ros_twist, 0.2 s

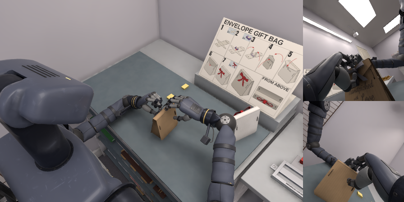R 494 45 945, -12 73 -67, -11 66 74, 39, tips 15 20 124, 21 73 126, 4 74 125, -13 74 121, -28 76 109. L 487 94 924, 11 -98 -19, -12 17 -98, 9, tips 18 -29 107, 19 -60 108, 7 -45 63, -10 -43 56, -22 -42 51. Base. Camera 32 -340 1652, 47 51 -72, 68 -73 -7

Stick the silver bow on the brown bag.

right_twist: {linear: {x: 0.000, y: 0.000, z: 0.000}, angular: {x: 0.00, y: 0.00, z: 0.00}}
right_gripper: {position: 0.039}
right_thumb: {thumb_x: 0.000, thumb_y: 0.000, thumb_z: 0.000}
right_index: {index_x: 0.000, index_y: 0.000, index_z: 0.000}
right_middle: {middle_x: 0.000, middle_y: 0.000, middle_z: 0.000}
right_ring: {ring_x: 0.000, ring_y: 0.000, ring_z: 0.000}
right_little: {little_x: 0.000, little_y: 0.000, little_z: 0.000}
left_twist: {linear: {x: -0.003, y: 0.023, z: -0.003}, angular: {x: 0.00, y: 0.00, z: 0.00}}
left_gripper: {position: 0.021}
left_thumb: {thumb_x: -0.003, thumb_y: 0.030, thumb_z: 0.002}
left_index: {index_x: -0.005, index_y: -0.016, index_z: 0.000}
left_middle: {middle_x: 0.000, middle_y: 0.001, middle_z: 0.020}
left_ring: {ring_x: 0.000, ring_y: 0.006, ring_z: 0.021}
left_little: {little_x: 0.004, little_y: 0.013, little_z: 0.022}
cmd_vel: {linear: {x: 0.000, y: 0.000}, angular: {z: 0.00}}
